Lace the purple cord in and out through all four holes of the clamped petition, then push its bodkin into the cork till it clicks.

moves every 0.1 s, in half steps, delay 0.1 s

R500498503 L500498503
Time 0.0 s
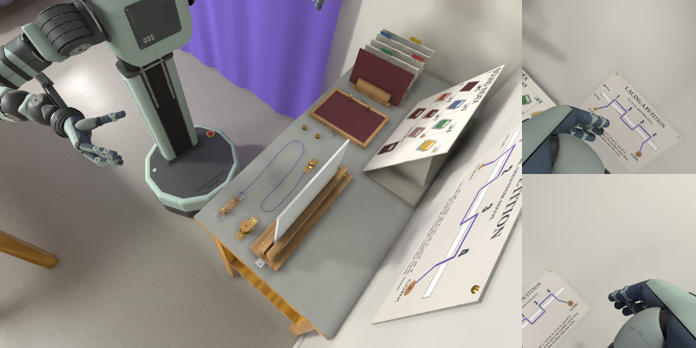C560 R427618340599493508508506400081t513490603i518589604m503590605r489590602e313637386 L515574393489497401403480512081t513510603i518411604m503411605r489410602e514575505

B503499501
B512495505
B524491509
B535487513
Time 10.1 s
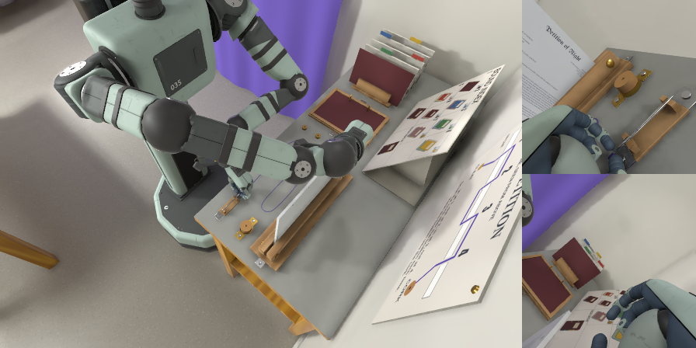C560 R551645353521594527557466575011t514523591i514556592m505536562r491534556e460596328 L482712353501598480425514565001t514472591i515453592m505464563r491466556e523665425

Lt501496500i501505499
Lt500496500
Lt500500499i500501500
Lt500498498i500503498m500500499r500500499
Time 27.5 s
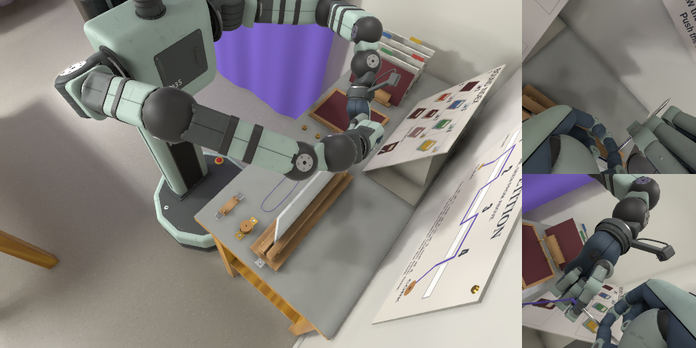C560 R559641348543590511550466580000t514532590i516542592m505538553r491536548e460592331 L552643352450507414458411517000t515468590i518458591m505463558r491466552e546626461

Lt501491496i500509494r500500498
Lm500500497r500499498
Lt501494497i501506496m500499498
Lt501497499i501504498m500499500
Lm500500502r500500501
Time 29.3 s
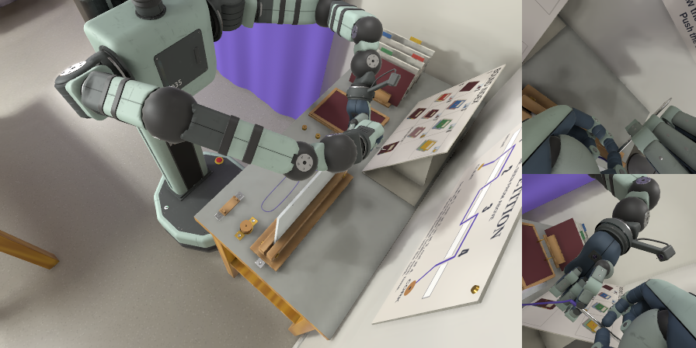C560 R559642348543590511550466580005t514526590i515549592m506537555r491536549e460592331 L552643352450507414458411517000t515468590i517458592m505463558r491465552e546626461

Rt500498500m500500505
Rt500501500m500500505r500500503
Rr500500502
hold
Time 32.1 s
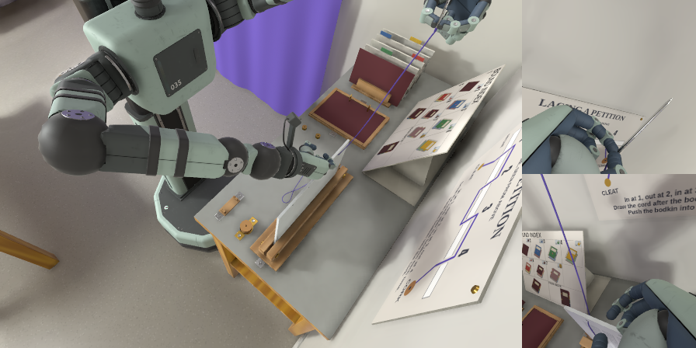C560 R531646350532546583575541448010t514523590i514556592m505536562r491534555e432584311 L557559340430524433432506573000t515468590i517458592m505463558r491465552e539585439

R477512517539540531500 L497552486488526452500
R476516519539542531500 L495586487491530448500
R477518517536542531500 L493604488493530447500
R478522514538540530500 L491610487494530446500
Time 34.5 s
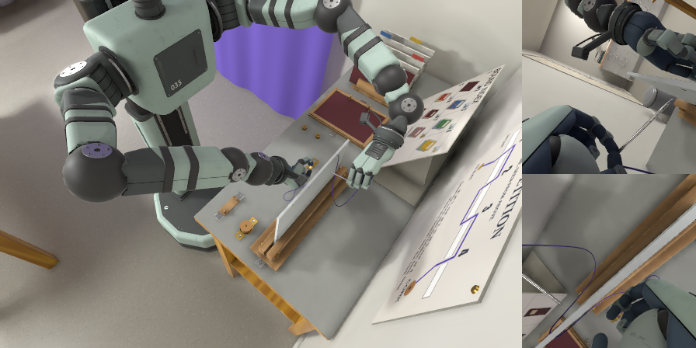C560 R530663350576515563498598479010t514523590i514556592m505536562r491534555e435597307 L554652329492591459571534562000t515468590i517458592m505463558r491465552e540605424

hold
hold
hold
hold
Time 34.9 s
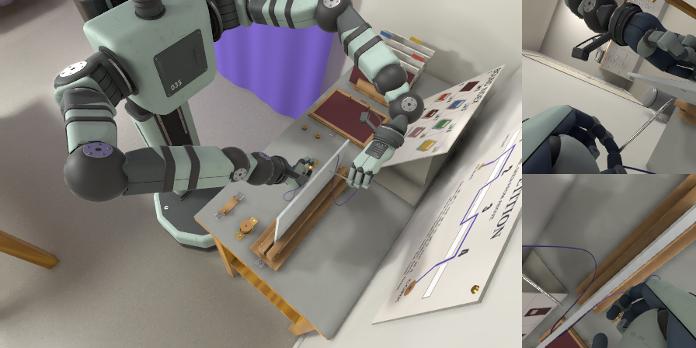C560 R530663350576515563498598479010t514523590i514556592m505536562r491534555e435597307 L554652329492591459571534562000t515468590i517458592m505463558r491465552e540604424

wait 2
L496502505498498501500
L493506508498494501500
L490510512499492503500
L490510512502492504500
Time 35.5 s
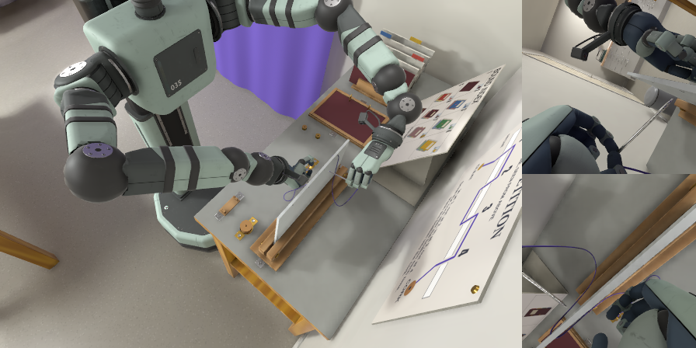C560 R530663350576515563498598479010t514523590i514556592m505536562r491534555e435597307 L553653330492590458569535563000t515468590i517458592m505463558r491465552e542604427

L489510510505496506500
L490508507508498507500
L489510508509500509500
L486512512510500511500
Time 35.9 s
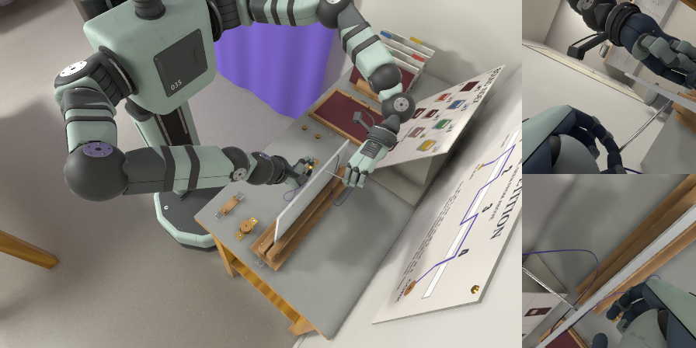C560 R530663350576515563498598479010t514523590i514556592m505536562r491534555e435597307 L552656332489592462565536567000t515468590i517458592m505463558r491465552e542605428

R502500504 L476514519511500512500
R506500503 L468514526511500512500
R514498504 L464512530508500507500
R517498507 L463508533504500503500
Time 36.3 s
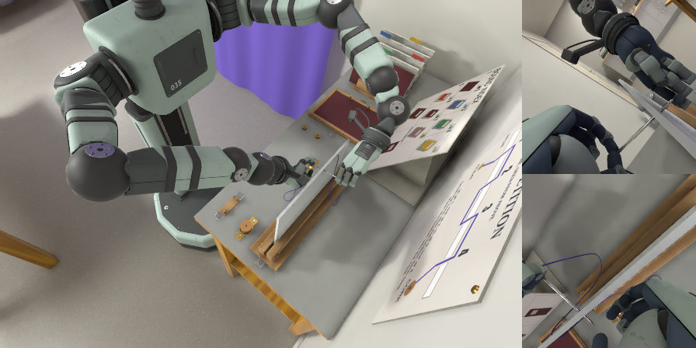C560 R531663350576515563498598479010t514523590i514556592m505536562r491534555e436598308 L546659336482593469562536570000t515468590i517458592m505463558r491465552e543605431

L467504528
L475502522
L485500510
hold
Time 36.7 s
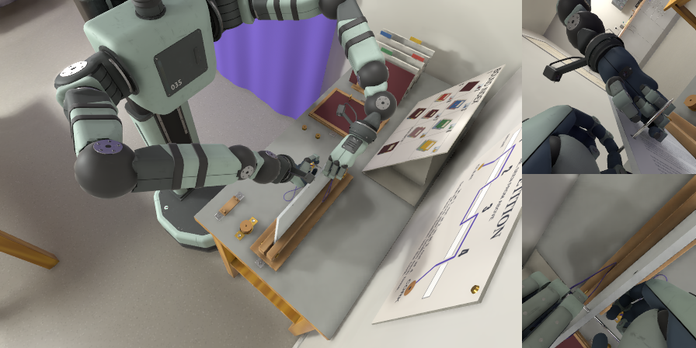C560 R534663351576515563498598479010t514523590i514556592m505536562r491534555e438598308 L541660342481593470562535570000t515468590i517458592m505463558r491465552e544603437

hold
R500500500
hold
hold
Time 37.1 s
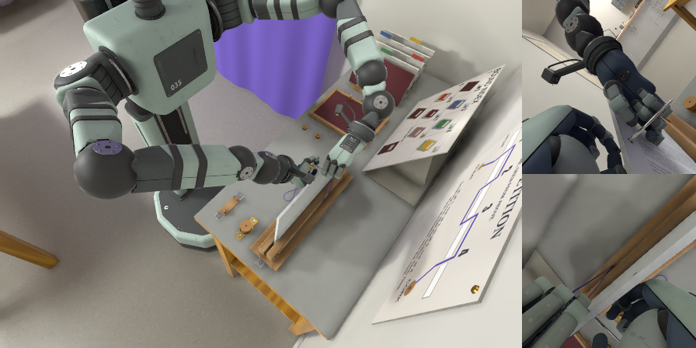C560 R534664350576515563498598479010t514523590i514556592m505536562r491534555e438598308 L541660341481593470562535570000t515468590i517458592m505463558r491465552e544603437

hold
hold
hold
hold
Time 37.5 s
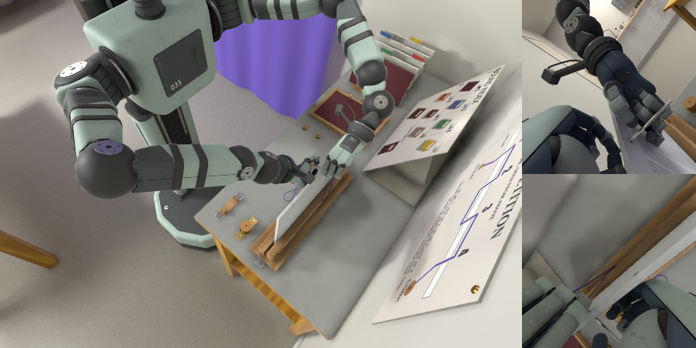C560 R534664351576515563498598479010t514523590i514556592m505536562r491534555e438598308 L541660342481593470562535570000t515468590i517458592m505463558r491465552e544603437

hold
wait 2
R496498500t500502500i500497500
R496498500497500499500t500504500i500495500
Ri500495500
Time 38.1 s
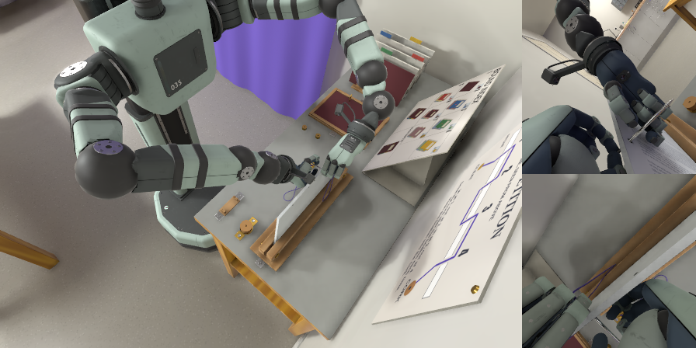C560 R534664350576515563499598479009t514524590i514555592m506536562r491534555e438598308 L541660342481593470562535570000t515468590i517458592m505463558r491465552e544603437

R498498501499500498500i501495500
Rt501502500i501495500
Ri501495500
Rt500502500i500495499
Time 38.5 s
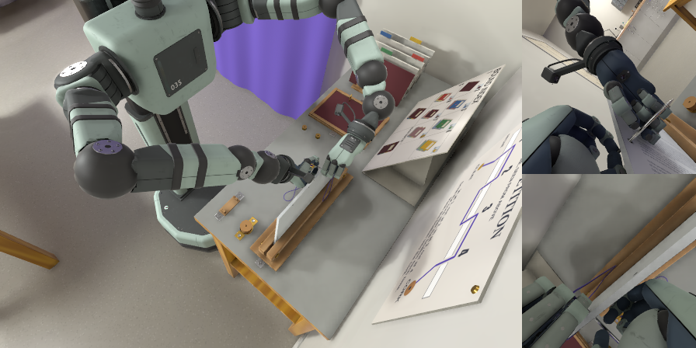C560 R534663350576515563499598478002t515528590i516548592m506536562r491534555e438598308 L541660342481593470562535570000t515468590i517458592m505463558r491465552e544603437

Rt500503500i501495499
Rt500504500
Rt500504500
Rt500504500i499500500
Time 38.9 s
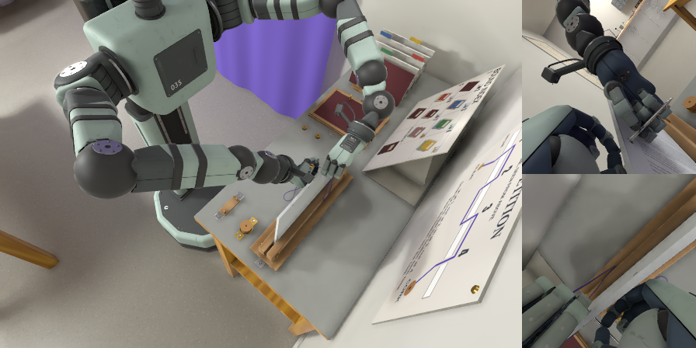C560 R534663350576515563499598478000t515531590i516544592m506536562r491534555e438598308 L541660342481593470562535570000t515468590i517458592m505463558r491465552e544603437

Rt500499500 Lt502496499i500505497
Rt500501498i500497498m500500499r500500499
Rt500503497i501494497m500500497r500500497 Lt502495498i500506496
Ri501496498 Lt502496498i501505496
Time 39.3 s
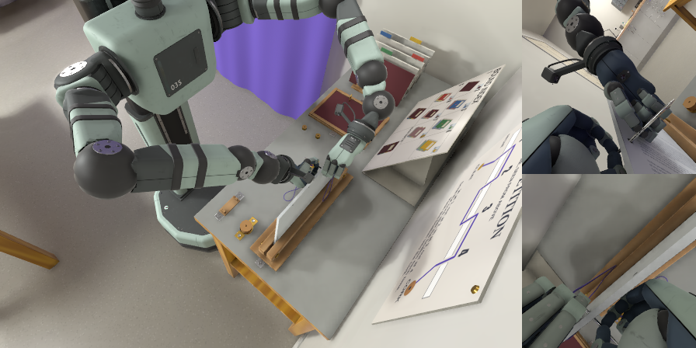C560 R534663350576515563499598478000t515532590i516543591m506536562r491534555e438598308 L541660342481593470562535570000t515468590i516458592m505463558r491465552e544603437

Rt501505498i501496498m500500497r500500498
R497498499m500500497r500500498
Rr500500498
Rm500500497r500500498
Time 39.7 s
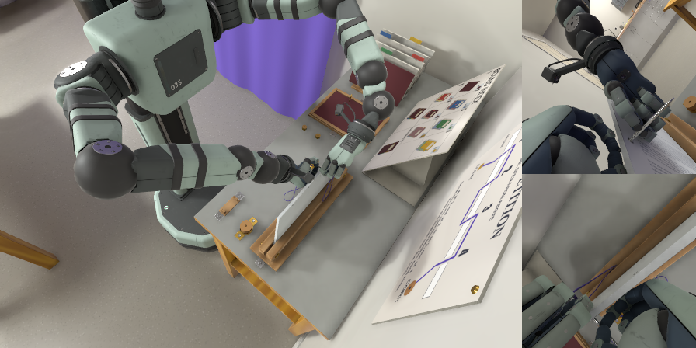C560 R534663350576515563499598478000t515532590i516543591m506536558r491534551e438598308 L541660341481593470562535570000t515468590i518458592m505463558r491465552e544603437

hold
Rm500500497r500501498
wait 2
Rt501508496i501493496m500501499r500501499 Lt500498499i499503498
Rt501511494i501490494m500501500 Lt500499500i500501500
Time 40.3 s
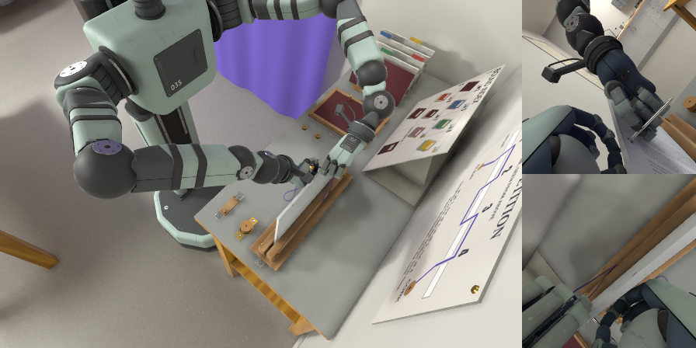C560 R534663350576515563499598478000t515532590i516543591m506537553r491535548e438598308 L541660341481593470562535570000t515468590i518458592m505463558r491465552e544603437

Ri502490493 Lt500501500i500499500
Rt501513493i502489492
Ri502488491r500500499 Lt500502500i500498500
Rt502513492m500500499
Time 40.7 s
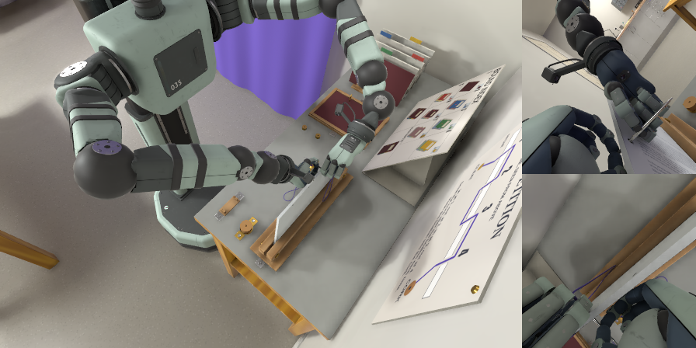C560 R534663350576515563499598478000t515532591i516543592m506537554r491536548e438598308 L541660342481593470562535570000t515469591i518457592m505463558r491465552e544603437

Lt500505500i500494501m500500501r500500501
Lt500508501i499489500m500500503r500501502
Lt500509501i499489500r500501503
Lt500505500i498493499m500500503
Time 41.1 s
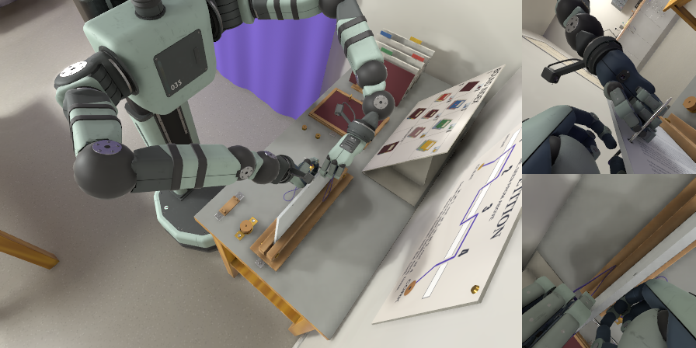C560 R534663350576515563499598478000t515532591i516543592m506537553r491536547e438598308 L541660342481593470562535570009t515477591i517447592m505463560r491466554e544603437

Lt500501499
Lt500499499i498499499
Lt500498500
L499496503t500499500i499500500
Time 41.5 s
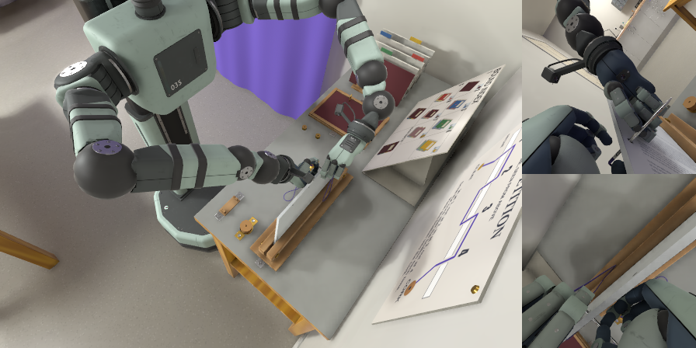C560 R534663350576515563499598478000t515532591i516543592m506537553r491536547e438598308 L541660342481593470562535570011t515478591i515444591m505463562r491466555e544603437

R492500506 L498484505501500502500
R482502514 L498466510501502502500
R473500521 L489456517503504501500
R463498529 L475460525504506503500
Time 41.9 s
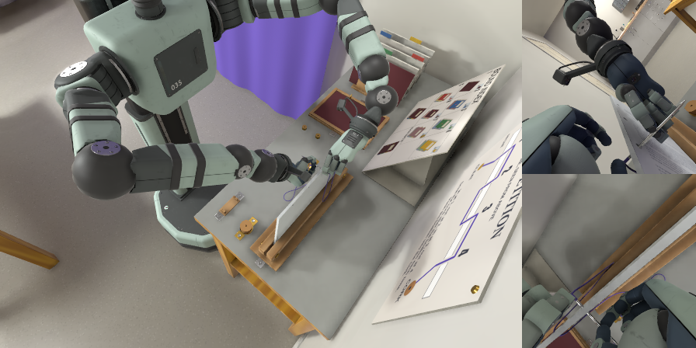C560 R531664353576515563499598478000t515532591i516543592m506537553r491536547e436598308 L540655344480594471563535569011t515477591i514444591m505463562r491466555e544600439

R461488529 L464474530504506503500
R469468523501500502500 L462490531504506503500
R482462514 L467506524e503504519
R492474506501500502500 L478518509e505518506
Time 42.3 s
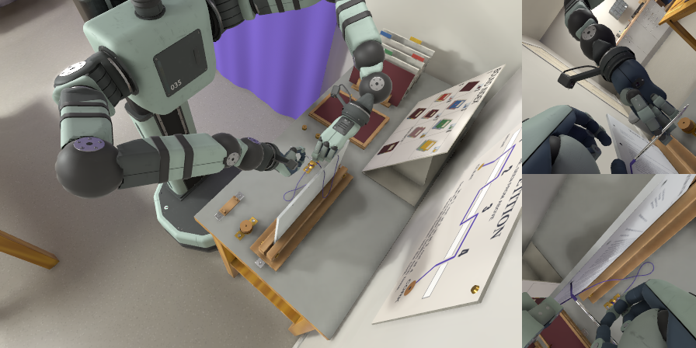C560 R525659358576515563499598478000t515532591i516543592m506537553r491536547e433593307 L533652350477594474565535568011t515477591i514444591m505463562r491466555e544597444

L487518500e504514498
L495510498
R497498499 L496504500
hold
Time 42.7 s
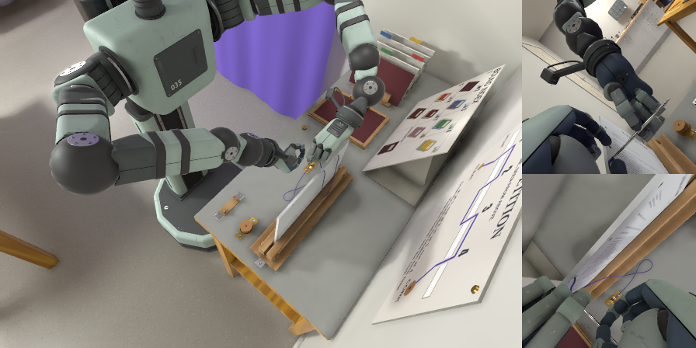C560 R525658358576515563498598479000t515532591i516543592m506537553r491536547e432593307 L532655349477594474565535568011t515477591i514444591m505463562r491466555e544599444

hold
L498498501
hold
hold
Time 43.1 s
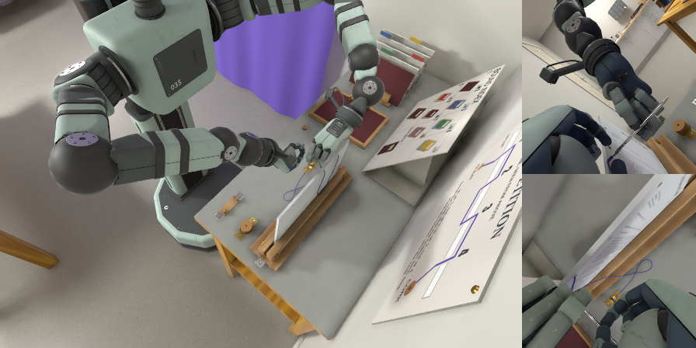C560 R524657358576515563498598479000t515532591i516543592m506537553r491536547e432592307 L532655349477594474565535568011t515477591i514444591m505463562r491466555e544599444

hold
hold
hold
hold
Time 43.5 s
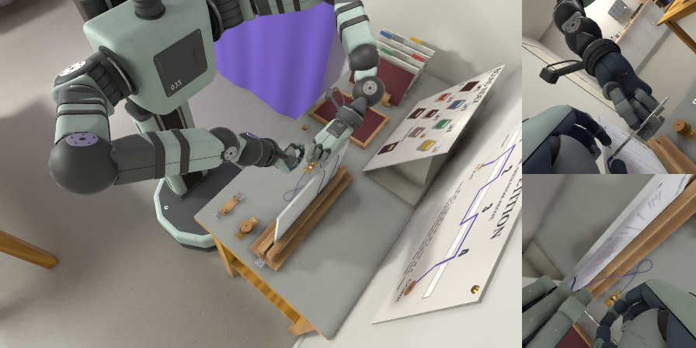C560 R524657358576515563498598479000t515532591i516543592m506537553r491536547e432592307 L532655349477594474565535568011t515477591i514444591m505463562r491466555e544599444

hold
hold
hold
hold
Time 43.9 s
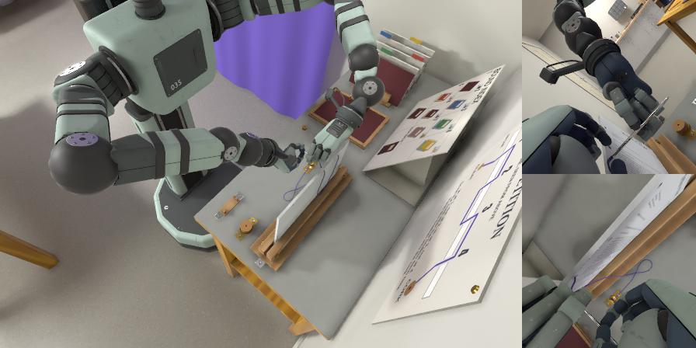C560 R524658358576515563498598479000t515532591i516543592m506537553r491536547e432592307 L532655349477594474565535568011t515477591i514444591m505463562r491466555e544599444

hold
L497500499503502505500
L497502499506504508500t500496500i500504500
Li500505500
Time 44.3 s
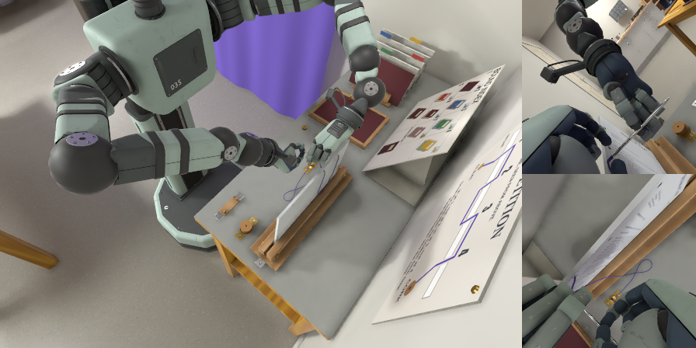C560 R524657358576515563498598479000t515532591i516543592m506537553r491536547e432592307 L532655349474594476565535568010t515476591i514445591m505463562r491466555e544600443

Lt500496500i501505500
Li501505500
L496498502500500500500t500498500i501505500
L498498501i500505500
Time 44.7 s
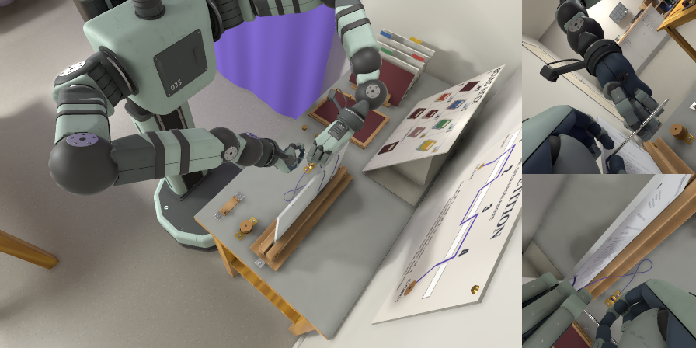C560 R524657358576515563498598479000t515532591i516543592m506537553r491536547e432592307 L531655349473594477565535568002t515472591i516452592m505463562r491466555e544600442

Lt500498500i500505500
Lt500497500i501505500
Lt500496500
Lt500495500
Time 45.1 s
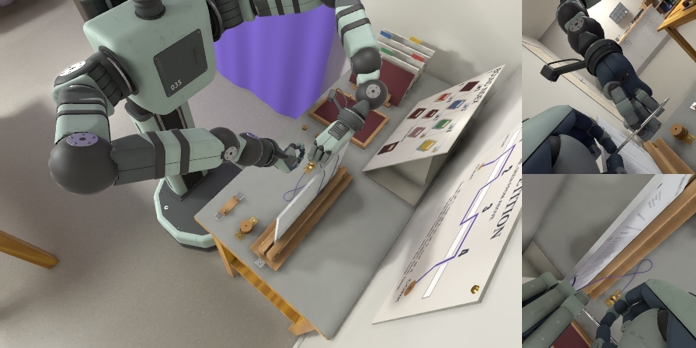C560 R524658358576515563498598479000t515532591i516543592m506537553r491536547e432592307 L532655349473594477565535568000t515469591i516457592m505463562r491466555e544600442

Lt500500499i500501499
Lt500498498i500504497m500500499r500500499
Lt500497498i500505497m500500497r500500498
Lr500500497
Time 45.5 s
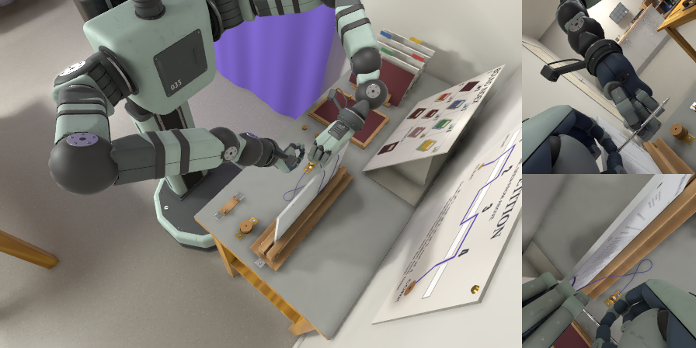C560 R524658358576515563498598479000t515532591i516543592m506537553r491536547e432592307 L532655349473594477565535568000t515469590i516458591m505463561r491466554e544600442

Lm500500497
L498500501t501496498i501504498m500500497r500500498
Lr500500498
Lm500500497r500499498
hold
